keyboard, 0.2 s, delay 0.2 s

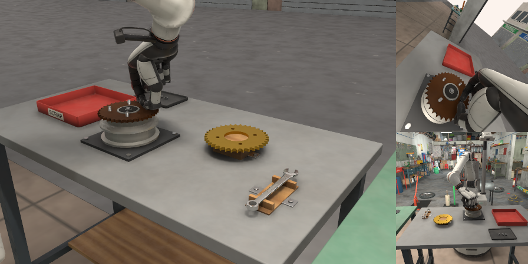R -131 326 926, 2 100 0, -48 1 88, 0, tips 25 51 154, 26 79 156, 9 64 89, -14 60 80, -31 60 72. Base. Camera 409, -1 39 92, 100 1 0

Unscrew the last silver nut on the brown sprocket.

> q6
